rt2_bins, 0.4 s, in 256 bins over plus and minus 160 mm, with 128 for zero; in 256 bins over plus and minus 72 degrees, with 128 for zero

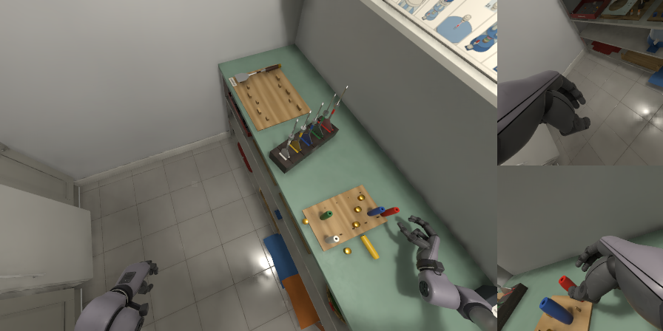R 278 -618 102, 90 26 -34, 28 -96 0, 40, tips 15 19 125, 23 74 125, 5 75 125, -11 40 67, -27 38 60. L 195 337 73, -21 0 -98, -98 4 21, 26, tips 15 -26 124, 22 -68 126, 5 -68 126, -11 -40 66, -27 -38 59. Base. Camera 222 -7 851, 44 -5 -90, -11 -99 0

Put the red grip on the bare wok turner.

0 144 132 122 128 128 128 149 128 128 128 128 128 128 128 128 128 128 128 128 128 128 128 128 128 128 128 128 128 184 128 128 128 128 128 128 128 128 128 128 128 128 128 128 128 128 128 128
